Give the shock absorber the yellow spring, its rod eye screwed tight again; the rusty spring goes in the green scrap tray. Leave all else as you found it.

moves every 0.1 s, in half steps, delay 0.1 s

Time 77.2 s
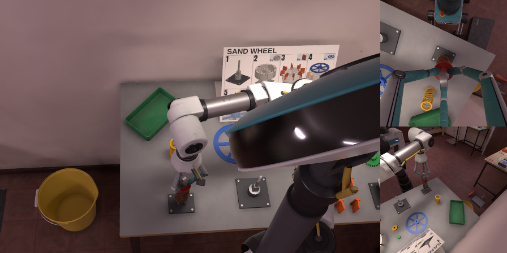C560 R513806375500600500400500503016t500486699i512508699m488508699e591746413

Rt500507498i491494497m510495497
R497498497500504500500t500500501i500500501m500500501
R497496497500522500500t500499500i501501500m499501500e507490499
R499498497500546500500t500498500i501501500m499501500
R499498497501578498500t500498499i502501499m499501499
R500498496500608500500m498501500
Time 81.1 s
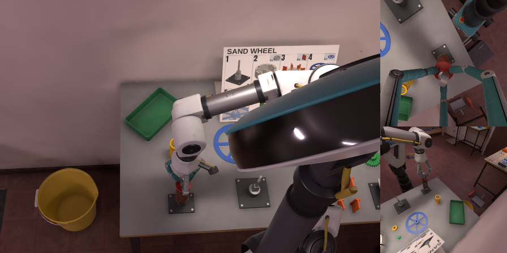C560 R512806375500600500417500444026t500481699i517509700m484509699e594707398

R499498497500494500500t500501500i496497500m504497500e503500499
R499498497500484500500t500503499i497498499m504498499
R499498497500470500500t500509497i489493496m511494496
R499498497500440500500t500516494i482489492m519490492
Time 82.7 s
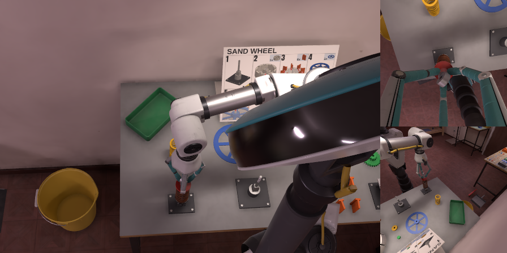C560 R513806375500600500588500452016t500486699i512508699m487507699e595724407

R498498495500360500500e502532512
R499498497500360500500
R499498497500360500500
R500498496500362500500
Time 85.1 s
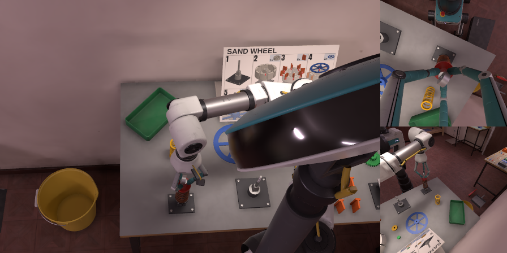C560 R512806375500600500400500503017t500485699i513508699m487507699e591746413

R500498496500560500500t500499500i501500500m499501500e512488498
R500498496500592500500t500499500i501501499m499501499
R500498496500616500500t500498500i501501500m498501500
R499496497500630500500i501501500m499500500e510478496
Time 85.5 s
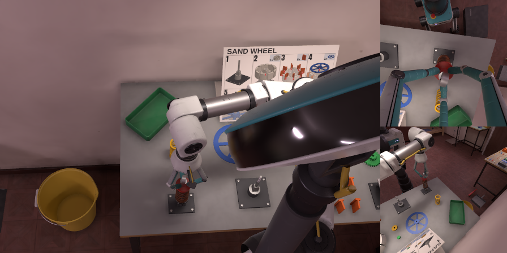C560 R513806375500600500408500539022t500483699i515509699m485509699e592744413

R499498497500636500500t500499500i502501500m499500500
R499498497500638500500
R499498497500638500500t500499500m499501500e513476494
R499498497500638500500
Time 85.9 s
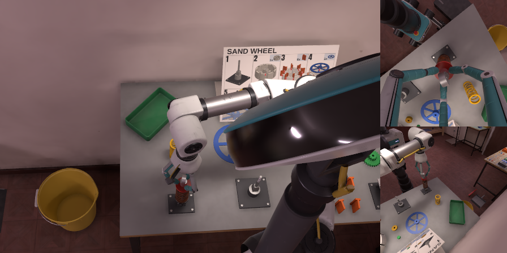C560 R512806375500600500462500592025t500482699i516510699m484509699e592741412

R499498497500638500500e512472492
R499500497500638500500
R498498499500638500500
R499496497500638500500e511468489
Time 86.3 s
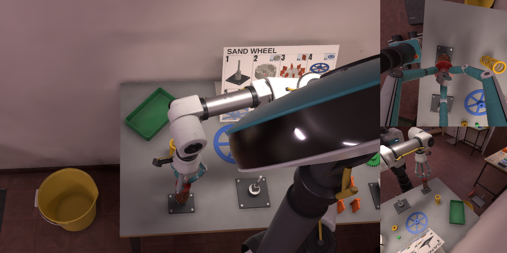C560 R512806375500600500539500592026t500481699i517510699m483510699e593736411

R500498496501638498500
R500498496500638500500
R499498497500638500500
R499498497500640500500e509470489
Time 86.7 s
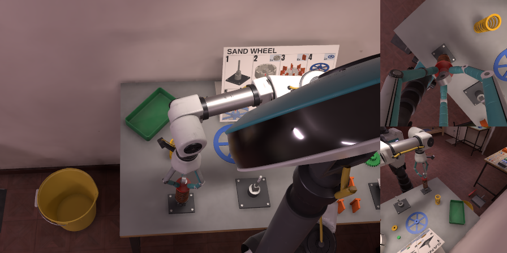C560 R512806375500600500593500537026t500481699i517510699m483510699e594731409

R499498497500640500500
R497498497501638498500
R499498497501638498500e506464485
R499498497500638500500
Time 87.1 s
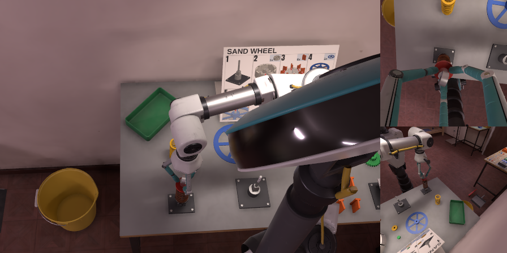C560 R512806375500600500591500459026t500481699i517510699m483510699e595725407

R499498497500638500500
R500498496500638500500
R499498497500638500500e506462481
R499498497500638500500
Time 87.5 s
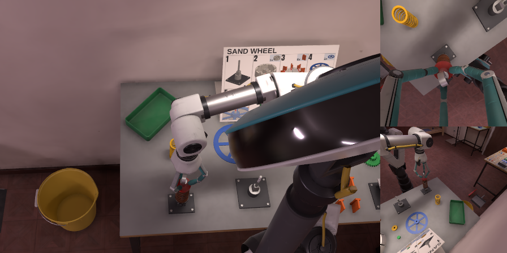C560 R512806375500600500535500406026t500481699i517510699m483510699e595719405

R499498497500638500500
R499498497500640500500
R499498497500632500500
R499498497500594500500e501470481
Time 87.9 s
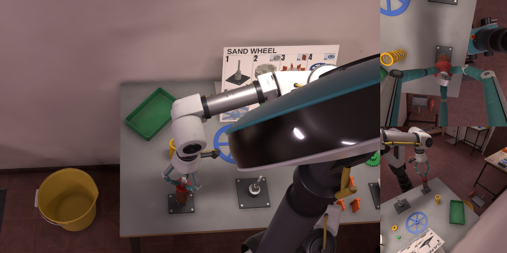C560 R512806375500600500458500409026t500481699i517510699m483510699e595713401

R500498496500552500500
hold
hold
hold
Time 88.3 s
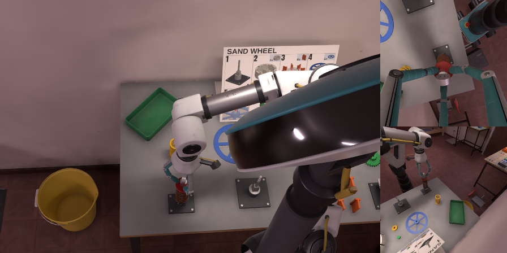C560 R512806375500600500431500427026t500481699i517510699m483510699e595708398

hold
Rt500504500i496497500m504497500
R499498497501498498500
R499498497501496498500t500504500i496497500m504497500
R499498497500494500500t500500501i499500500m501500500
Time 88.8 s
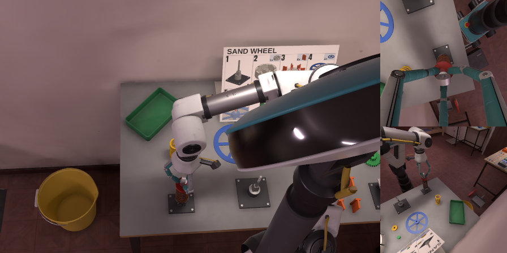C560 R513806375500600500432500427020t500484699i514508700m486508700e594708398

R499498497500484500500t500506498i492495497m509495497
R499498497500470500500t500513495i484491493m516491493
R499498497500440500500t500517494i479488491m521488491
R499498497500412500500i481488491m521488491
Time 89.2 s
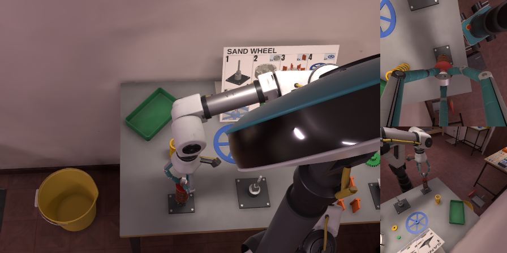C560 R513806375500600500440500420017t500485699i512508699m487508699e594709399

R499498497500384500500
R499498497500368500500i482487492e508542523
R497498497500360500500m521489491
R497498497500356500500
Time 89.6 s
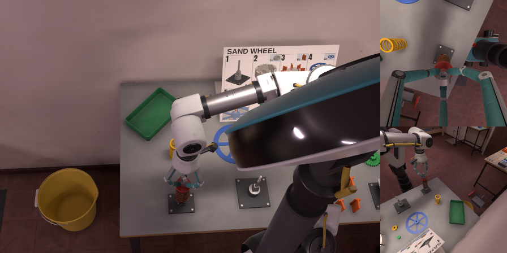C560 R513806375500600500501500400016t500485699i512507699m487507699e595715402

R497498497502356501500
R497498497502356501500e503540519
R499498497502356501500
R500498496500354500500
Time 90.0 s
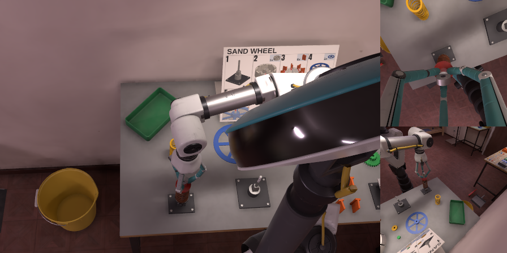C560 R513806375500600500574500433016t500485699i512507699m487507699e595722406

R499498497500354500500e503540514
R499498497500354500500
R500498496500356500500e503530510
R498498495500356500500
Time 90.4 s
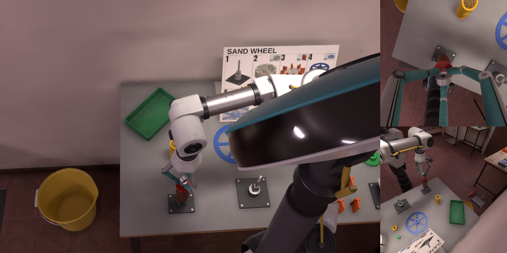C560 R513806375500600500599500510016t500485699i512507699m488507699e594728408

R500498496500354500500
R500498496500354500500
R499498497500354500500e504534510
R499498497500356500500
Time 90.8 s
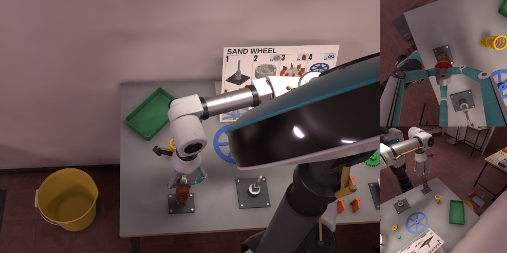C560 R512806375500600500559500580016t500486699i513507699m488508699e594733410

R500498496500356500500
R500498496500354500500e501528507
R500498496500354500500
R500498496502354501500
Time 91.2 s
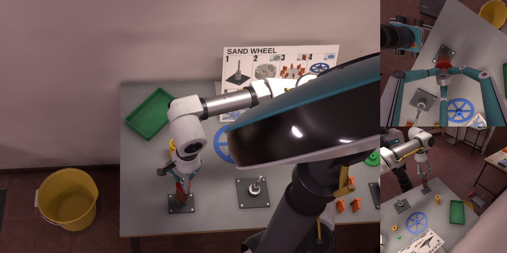C560 R512806375500600500481500598016t500486699i513507699m488508699e593738411

R500500496500356500500
R499498497500356500500e498530506
R499498497500354500500
R499498497500362500500e501518503
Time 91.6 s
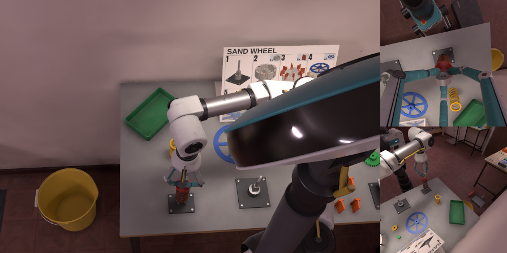C560 R512806375500600500415500552016t500486699i512507699m487508699e592743412

R499496497500400500500i480489491m519488492
R499492497
hold
R499494497
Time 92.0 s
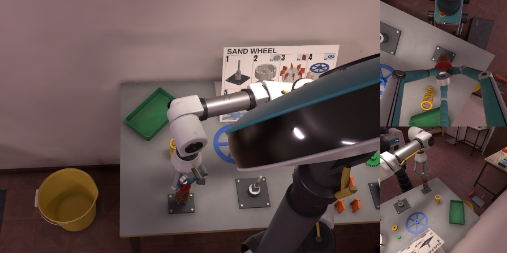C560 R512805375500600499400500501016t500486699i513507699m488508699e592745413

hold
hold
hold
R501482498502502501500
R506468507502506501500
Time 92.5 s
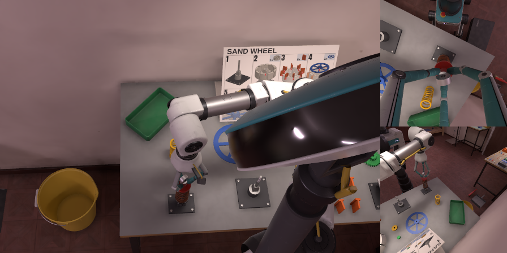C560 R513805375500600499400500500016t500486699i513507699m488508699e591745413

R524462531502514501500i479490491m518487492
R547466560500524500500
R569478586500530500500
R580490600500532500500
